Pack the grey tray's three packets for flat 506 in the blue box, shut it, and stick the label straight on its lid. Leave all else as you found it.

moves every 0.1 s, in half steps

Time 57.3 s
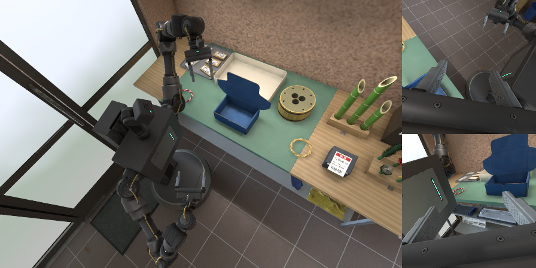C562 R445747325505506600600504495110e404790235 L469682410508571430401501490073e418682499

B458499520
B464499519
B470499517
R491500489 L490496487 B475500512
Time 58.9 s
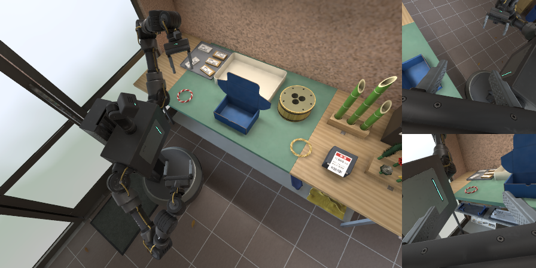C562 R431747338498507600600505502110e394790246 L450683425512571430401500483073e387683511

hold
R495500503 L504518529500498503500
L514534554502494507500
L525550585502490510500
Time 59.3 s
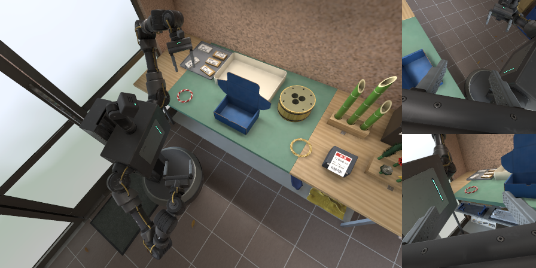C562 R431747339498507600600505502110e394790246 L452688432512571431402497480073e385685512

R496500502 L531558603502488510500
L530564612502488510500
L532564614503488508500
L533566615503486505500
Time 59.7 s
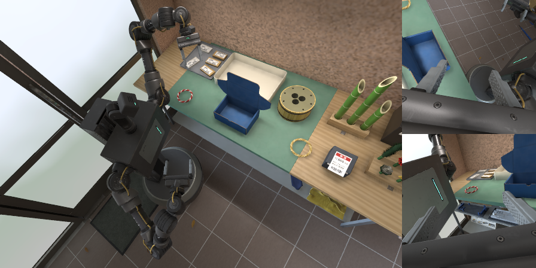C562 R431747339498507600600505502110e394790246 L460700455512572432404490473073e377686512

L532568614502486504500
L531570615502486504500
L532570617502486501500
L531570615502484501500
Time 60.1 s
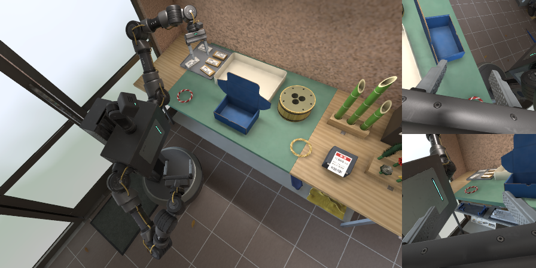C562 R431747339498507600600505502110e394790246 L466714478517572433408488464073e374684510

L529570614503484500500
L526572614501484498500
L525574616501484498500
L522576616503482497500
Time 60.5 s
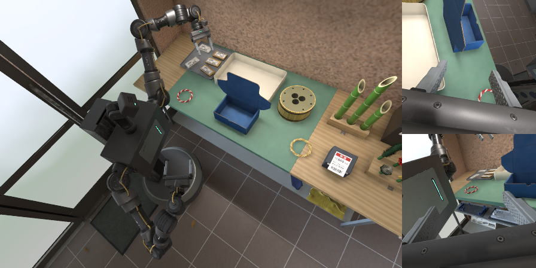C562 R431747339498507600600505502110e394790246 L472728501525571434412488454073e379684511

L522576616503482497500
L522578613503482497500
L520580612503484497500
L519584611504484495500
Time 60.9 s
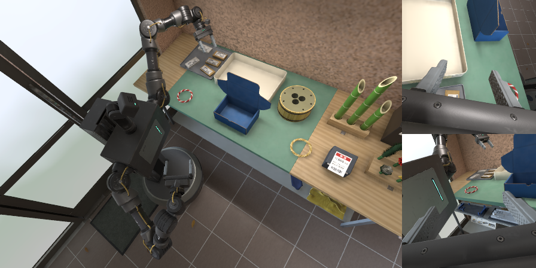C562 R431747339498507600600505502110e394790246 L476744523534571438418491444073e387691517

L519586611505484497500
L517586609505484497500
L519586608505482497500
L519590608504480495500
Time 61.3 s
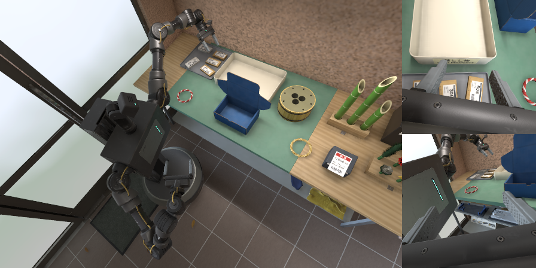C562 R431747339498507600600505502110e394790246 L480761545542571444425494435073e396702524

L518590605504478495500
L519594601504478495500
L519594592507480495500
L517588572505482497500
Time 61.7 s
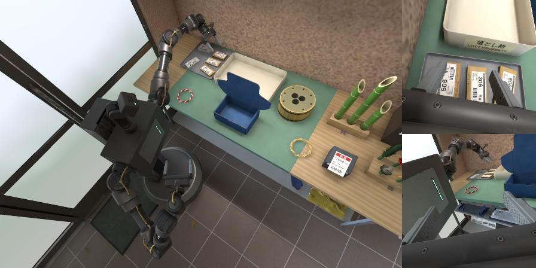C562 R431747339498507600600505502110e394790246 L484779565551571452434497425073e406720530

L514576551505486497500
L506546526503490497500
L500516506
hold
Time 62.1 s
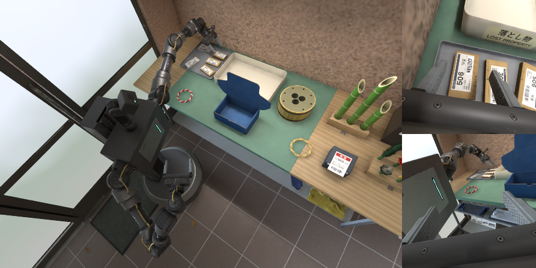C562 R431747340498508600600505502110e393790245 L486788571555570455438498421073e411730531

hold
hold
L503508481503500500496
L508526481503498500500e549544495
